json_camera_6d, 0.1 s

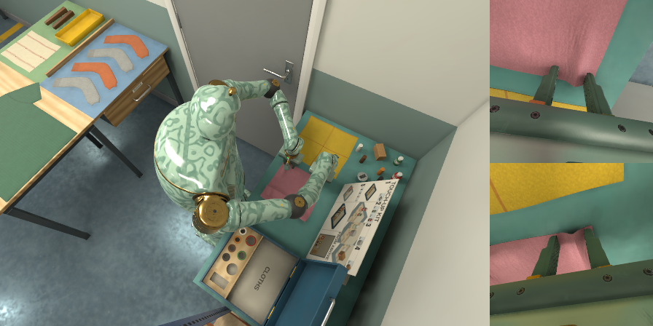R 362 85 1354, 6 43 90, 84 47 -28, 36. L 228 6 1401, 6 43 90, -84 -47 28, 37. Base. Camera 1288, -6 -44 -90
{"right": {"position": [0.362, 0.085, 1.354], "rotation": [0.542, -0.772, 0.332, 0.838, 0.469, -0.279], "gripper": 0.036}, "left": {"position": [0.228, 0.006, 1.401], "rotation": [-0.545, 0.769, -0.335, -0.837, -0.470, 0.282], "gripper": 0.037}, "base": [0.000, 0.000, 0.000]}

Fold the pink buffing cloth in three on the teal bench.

{"right": {"position": [0.362, 0.086, 1.356], "rotation": [0.542, -0.771, 0.334, 0.839, 0.472, -0.272], "gripper": 0.036}, "left": {"position": [0.229, 0.006, 1.403], "rotation": [-0.544, 0.769, -0.335, -0.837, -0.470, 0.281], "gripper": 0.037}, "base": [0.000, 0.000, 0.000]}
